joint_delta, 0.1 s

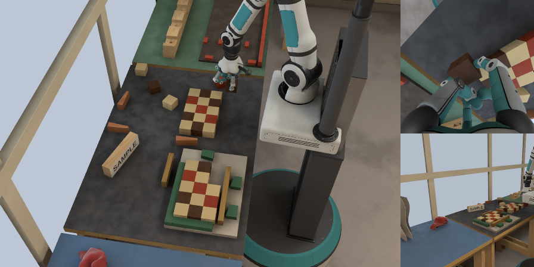R joints 29 15 140 -1 25 -34, 351 -163 100, 0 -1 -100, 99 10 -1, 39, tips 0 28 100, 31 -9 150, 16 22 109, -16 22 109, -31 -9 150. Torso joints 724. Base. Camera 96 1303 1467, 17 -63 -76, -97 -25 -1

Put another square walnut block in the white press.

R390489514514498597499t500500500i492501498m500500500r500500500l508501498 B500500500
